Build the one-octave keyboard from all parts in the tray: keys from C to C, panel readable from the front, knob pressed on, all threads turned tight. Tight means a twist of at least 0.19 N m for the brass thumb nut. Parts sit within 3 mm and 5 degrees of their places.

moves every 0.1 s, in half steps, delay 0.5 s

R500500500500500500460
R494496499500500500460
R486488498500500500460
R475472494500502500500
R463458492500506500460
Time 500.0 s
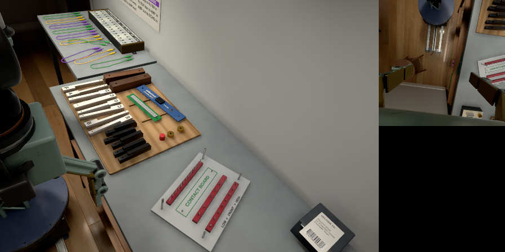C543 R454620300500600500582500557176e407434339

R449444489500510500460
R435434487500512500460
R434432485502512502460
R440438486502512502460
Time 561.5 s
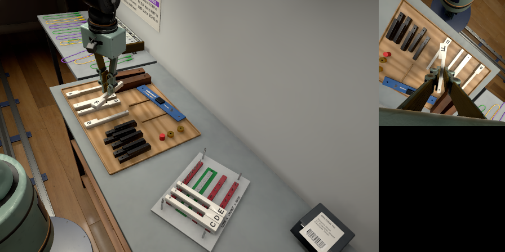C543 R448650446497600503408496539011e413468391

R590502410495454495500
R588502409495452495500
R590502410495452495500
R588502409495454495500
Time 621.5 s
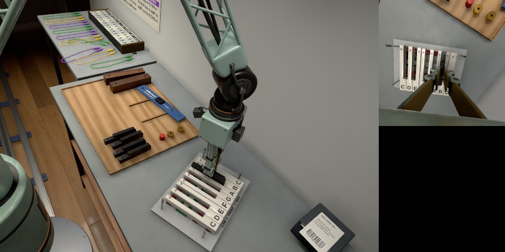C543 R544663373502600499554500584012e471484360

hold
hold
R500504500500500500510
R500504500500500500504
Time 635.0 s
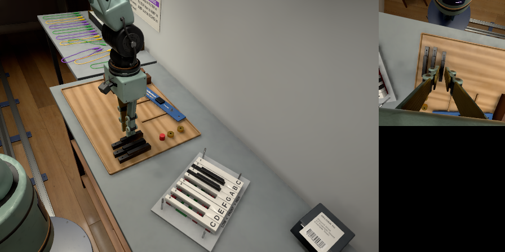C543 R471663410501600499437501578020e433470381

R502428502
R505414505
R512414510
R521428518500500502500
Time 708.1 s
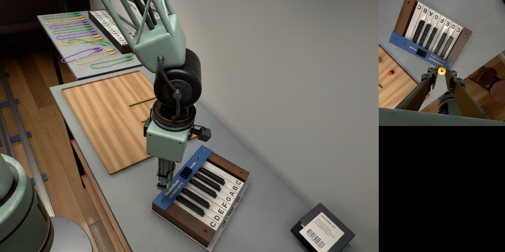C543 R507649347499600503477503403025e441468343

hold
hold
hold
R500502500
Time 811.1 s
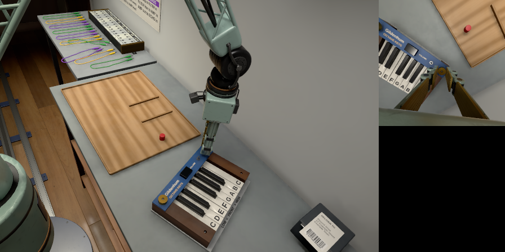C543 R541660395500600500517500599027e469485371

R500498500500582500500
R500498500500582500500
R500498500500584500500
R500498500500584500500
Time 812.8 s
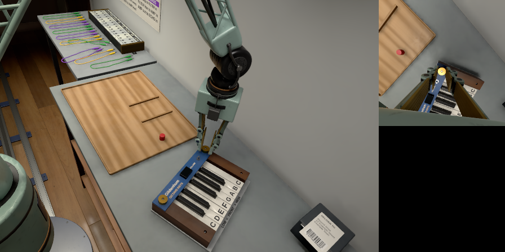C543 R541660395500600500595500469026e469485371

hold
hold
hold
R500502500
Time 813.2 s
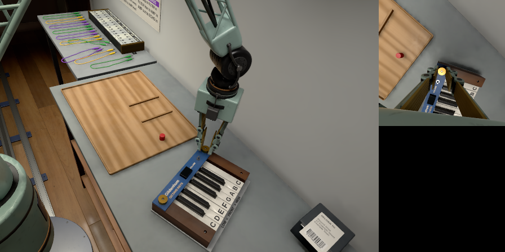C543 R541660395500600500592500462026e469485371

hold
hold
R500502500500502500510
R500502500500502500506
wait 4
R500500500500470500500
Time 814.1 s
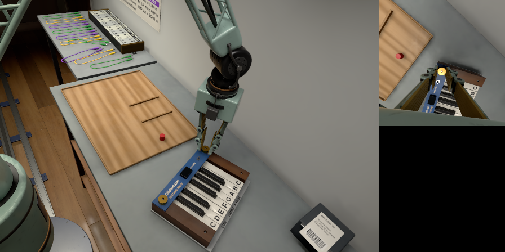C543 R541661395500600500592500461033e469485371

R498500500500442500500
R498498500500430500500
R500498500500430500500
R500500500500430500500
R500500500500436500487
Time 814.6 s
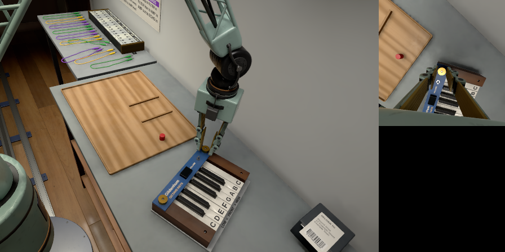C543 R541661395500600500592500462032e470485371

R500500500500470500500
R500500500500506500500
R500500500500526500500
R498500498500530500500
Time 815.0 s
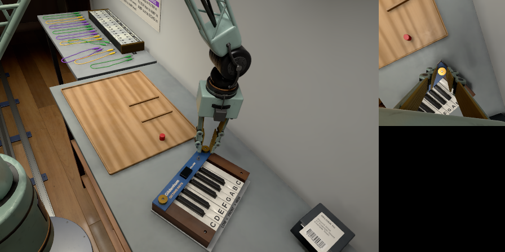C543 R541660395500600500599500512032e469485371

R500500498500528500500
R498500498500528500500
R498500500500536500490
R498500500500558500500
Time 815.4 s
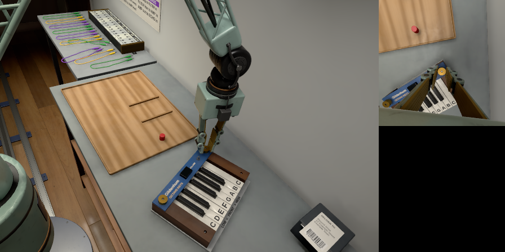C543 R541660395500600500596500527026e469485371

R498500500500578502500
R498500500500586502500
R498500500500588500500
R498500500500588500500
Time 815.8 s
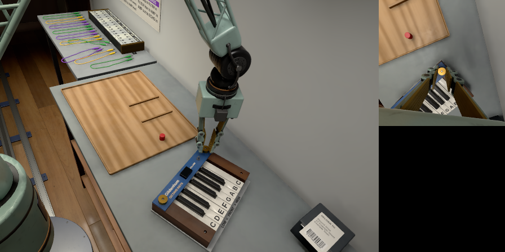C543 R541660395500600500600500508025e469485371

R498500500500590500490
R500500500500578502490
R500500500500544500490
R500500500502516500500
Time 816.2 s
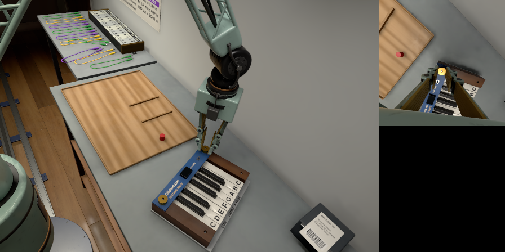C543 R541660395500600500591500458025e469485371

hold
hold
hold
hold
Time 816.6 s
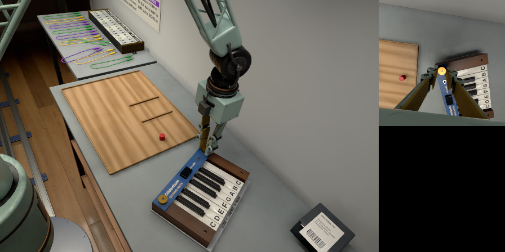C543 R541660395500600499558500419027e469485371

R500500500500466500510
R500500500500432500507
R500500500500416500500
R500500500500416500500
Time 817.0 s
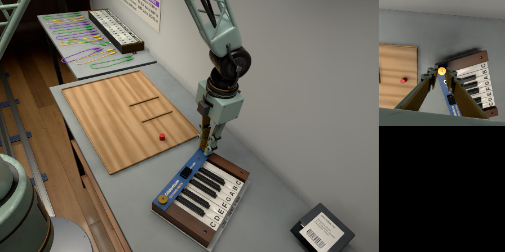C543 R541660395500600500552500415026e469485371

R500500500500416500500
R500500500500418500500
R500500500500418500500
R500500500500418500500
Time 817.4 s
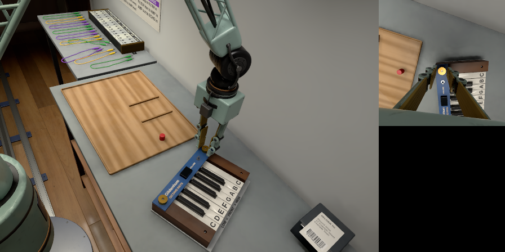C543 R541660395500600500576500435036e469485371

R500500500500418500500
R500500500500418500500
R500500500500418500500
R500502500500418500500
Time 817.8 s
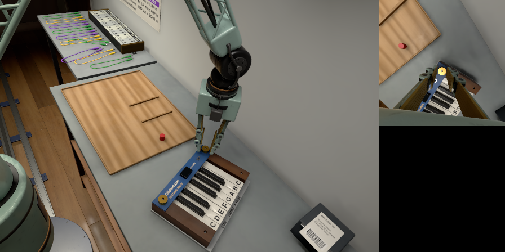C543 R541660395500600500600500491033e469485371

R500502500500418500500
R500500502500418500500
R500498500500444500487
R500500500500506500500
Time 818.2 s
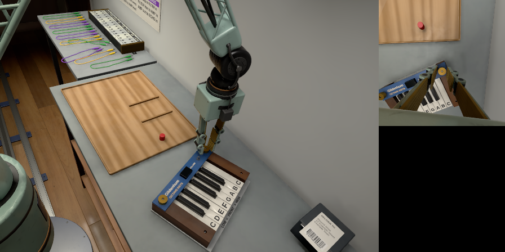C543 R541660395500600500587500550033e469485371

R500500500500560500500
R500500500500582500500
R500500500500582500500
R500500500500468500500
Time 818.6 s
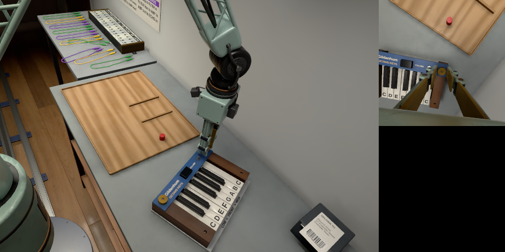C543 R541661395500600500544500590033e469485371

R500500500500434500490
hold
hold
hold
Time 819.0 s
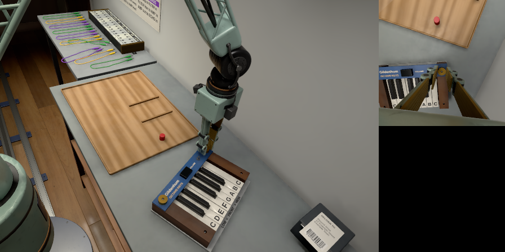C543 R541661395500600500575500566028e469485371

R500500500500510500500
R500500500500520500500
R500500500500520500500
hold
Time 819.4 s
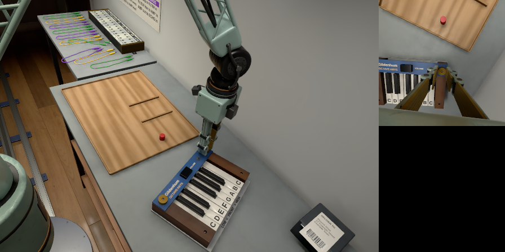C543 R541661395500600500560500580027e469485371

hold
R500500500500504500510
R500500500500504500506
hold
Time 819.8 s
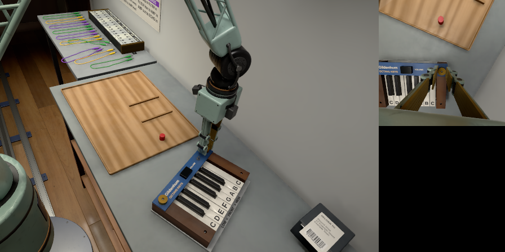C543 R541661395500600500563500577027e469485371

hold
hold
hold
hold
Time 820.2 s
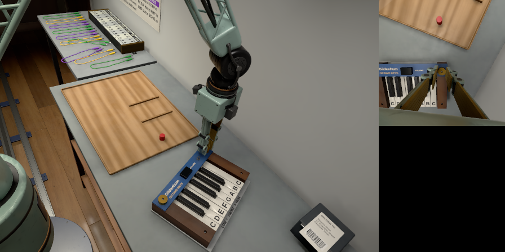C543 R541661395500600500566500575027e469485371

hold
R500486500
R495474503500502500500
R475468514500508500500
R453476529500516500500
R426482540500534500500
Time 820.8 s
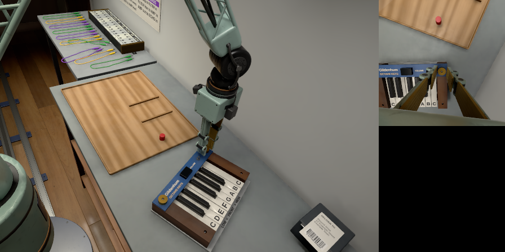C543 R541661395500600500567500574033e469485371

R413488550500552500500
R406496555500562502500
R404502555502562502497
R408514554502560502500
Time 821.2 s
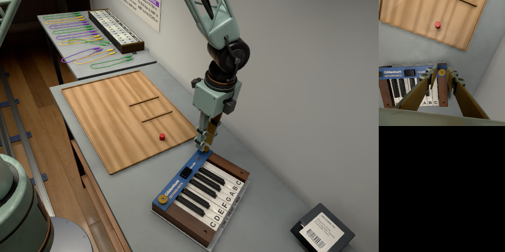C543 R537656397500600500570500571033e465483371

R415526549501556504500
R437542538503540505500
R460550524503522505500
R482544511
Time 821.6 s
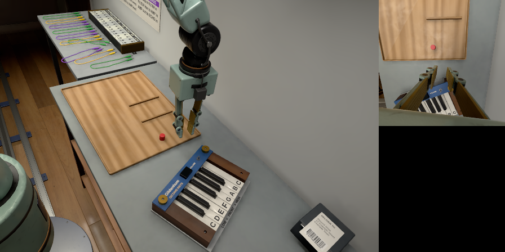C543 R519654408501600499592499540033e454477375

R493532505502502502500
R498514500
hold
hold
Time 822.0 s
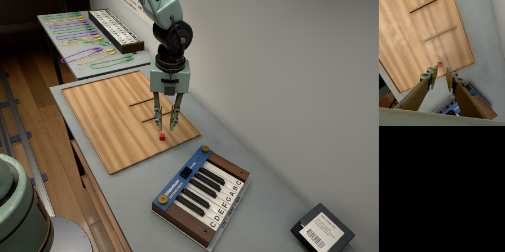C543 R503660417501600499600499506030e447476382

hold
R502506500
R502514498502500502500
R502522500
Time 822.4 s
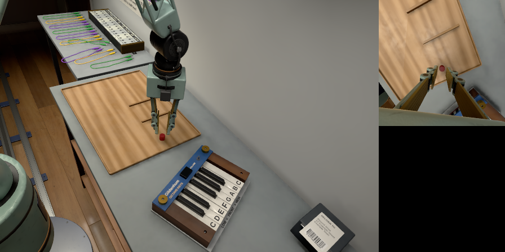C543 R502666418501600500600499504030e451479386

R500524500500500500500
R500524500
R500522500
R500514500
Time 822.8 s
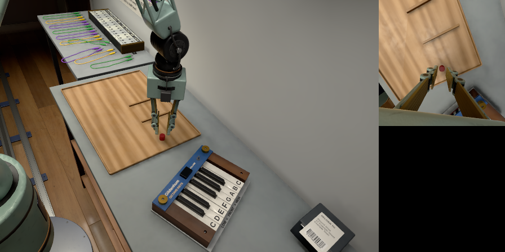C543 R502666418500600500600500504030e452479386

R500508500
hold
R500502500
R498500500
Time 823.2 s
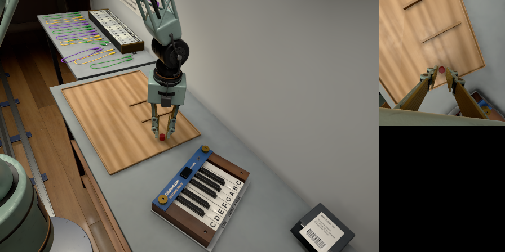C543 R502672418500600500600500504030e456482388

R498502500500500500481
R500500500
hold
R500500500
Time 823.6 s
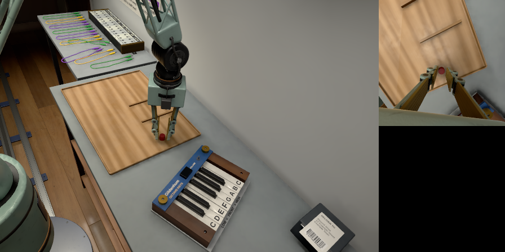C543 R502673418500600500600500504030e457483389

hold
hold
hold
hold
R500488500
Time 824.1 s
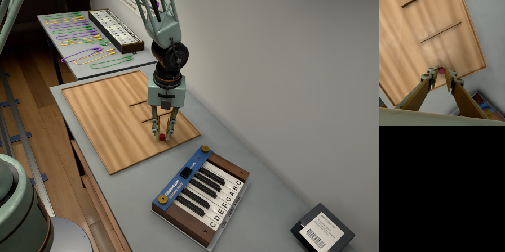C543 R502673418500600500600500504021e457483389

R500470500
R503444496500502500500
R512426490500506500500
R524418476500510502500
R538424464500514502500
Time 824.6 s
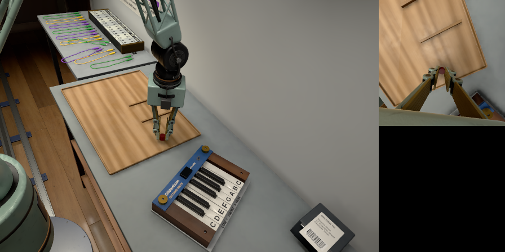C543 R502673418500600500600500504019e457483389

R556442446500516502500
R568460432498518500500
R580482422498520500500
R583494418496520499500
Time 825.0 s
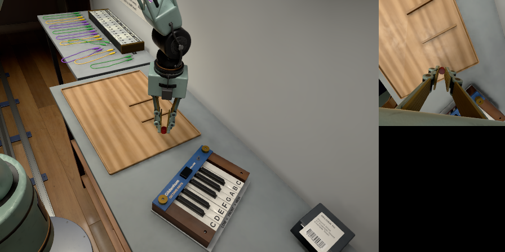C543 R503660416500600501600500502019e450478384

R580506422496516497500
R568512432496512497500
R554518446495508495500
R541524460
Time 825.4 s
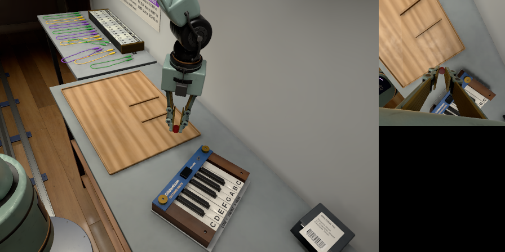C543 R515649404499600502599501489019e447473373

R522528479497502495500
R507526493
hold
hold
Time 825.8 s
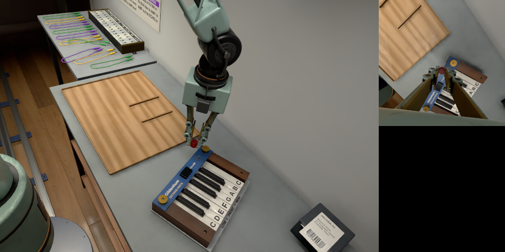C543 R531650389498600502598502479019e456476365

R500500500
hold
hold
hold
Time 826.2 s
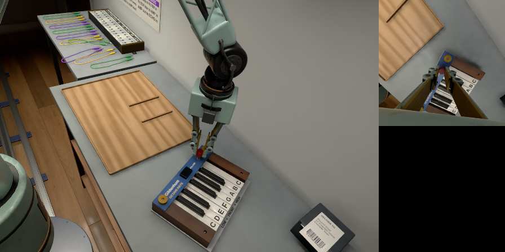C543 R534655385500600500597500477019e462479364

R500502500
R500504500500500502500
R500506500
R502508500
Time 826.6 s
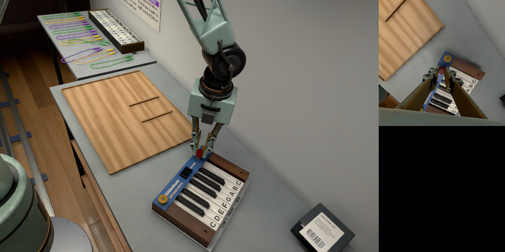C543 R534655385500600500597500477019e462479364

R500508500
R500508500
R500508500
R500510500
R500510502
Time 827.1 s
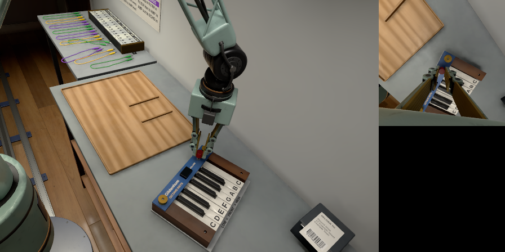C543 R534656385499600500597501477019e463480365

R500510500
hold
hold
R500502500
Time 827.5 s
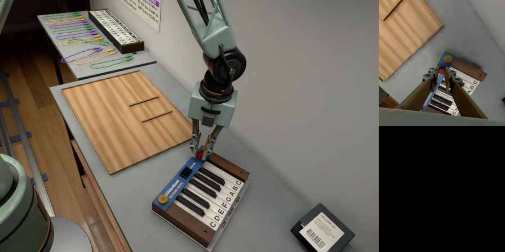C543 R535657385499600500597501477019e464481365

hold
hold
hold
hold
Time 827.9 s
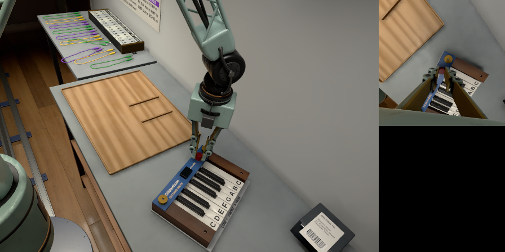C543 R534659385499600500597501477019e465481365

R500504500
hold
hold
R500506500
R500510500
R500512500
R502512502
R502514502
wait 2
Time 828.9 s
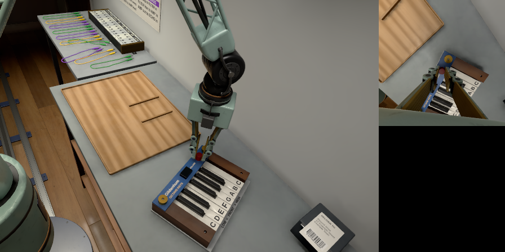C543 R534659385499600500597501477019e465481365

R502510502
R502508502
R500504502
R502502502
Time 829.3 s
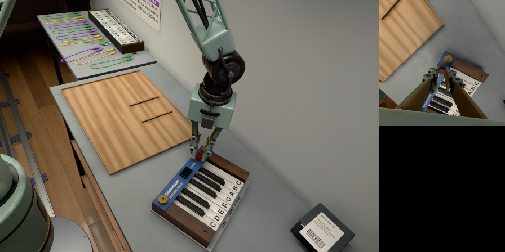C543 R534659385500600500597500477019e466482365

R502500502
hold
R500498502
hold
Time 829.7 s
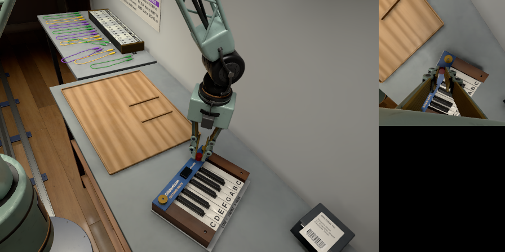C543 R534659385500600500597500477019e465482365

hold
hold
hold
R502500502
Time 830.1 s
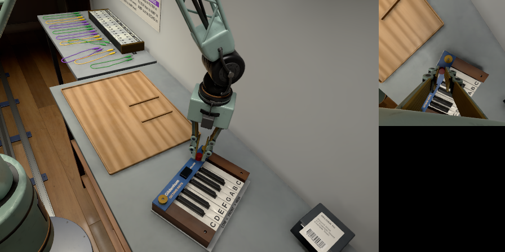C543 R534659385500600500597500477019e465482365

hold
hold
R500500500
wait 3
R500500500500500500510
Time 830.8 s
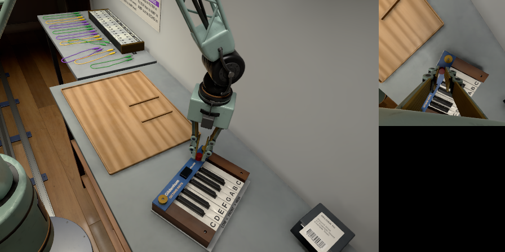C543 R534659385499600500597501477019e465482365

R500500500500500500506
hold
hold
hold
